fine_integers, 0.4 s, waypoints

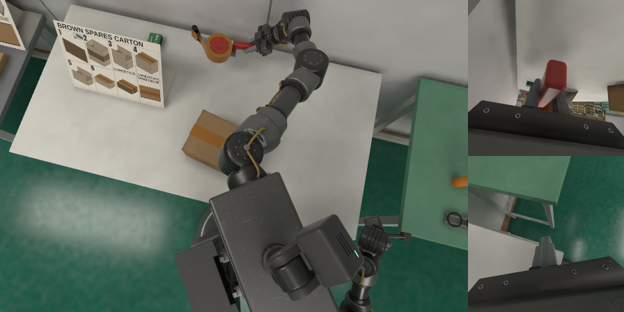R 469 -104 143, 50 -6 -86, -14 -99 -1, 0. L 311 759 110, -65 33 -69, -43 -90 -3, 22. Base. Camera -6 106 1271, 8 20 -98, 93 -37 0
46889,-10440,14345,29963,-2109,8158,0,31059,75889,11038,-26479,5887,11304,2193,0,0,0

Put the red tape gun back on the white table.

46871,-10469,14355,29962,-2112,8160,0,29417,76963,9683,-28006,5754,9733,0,8,0,2
